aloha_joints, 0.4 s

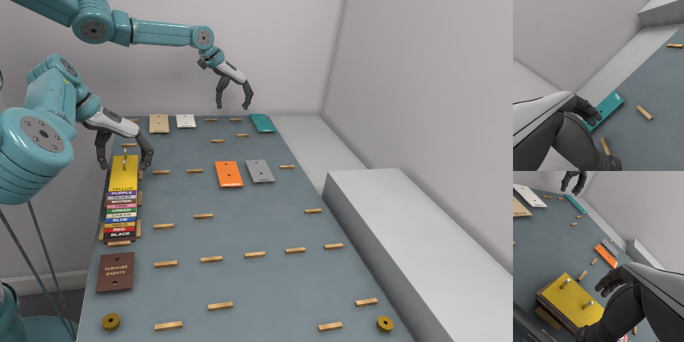R joints 47 -5 -91 94 6 -98 91, 337 108 73, -1 -1 -100, 100 2 -1, 65, tips 16 7 124, 22 87 126, 4 87 125. L joints 54 26 -16 36 40 -49 -16, 643 422 84, 0 -1 -100, -100 0 0, 66, tips 15 -6 124, 21 -87 126, 4 -87 126. Torso joints 385. Base. Camera 413 -629 512, 26 81 -52, 97 -24 10
[0.936, 0.460, -0.287, 0.636, 0.692, -0.859, -0.284, 0.69, 0.015, -0.006, 0.124, 0.021, -0.087, 0.126, 0.004, -0.087, 0.126, 0.813, -0.084, -1.592, 1.634, 0.105, -1.712, 1.589, 0.68, 0.016, 0.007, 0.124, 0.022, 0.087, 0.126, 0.004, 0.087, 0.125, 0.385, 0.000, 0.000, 0.000]

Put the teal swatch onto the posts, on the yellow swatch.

[0.933, 0.462, -0.287, 0.640, 0.690, -0.858, -0.281, 0.69, 0.015, -0.006, 0.124, 0.021, -0.087, 0.126, 0.004, -0.087, 0.126, 0.871, 0.144, -1.521, 1.854, 0.169, -1.718, 1.535, 0.68, 0.016, 0.007, 0.124, 0.022, 0.087, 0.125, 0.004, 0.087, 0.125, 0.385, 0.000, 0.000, 0.000]
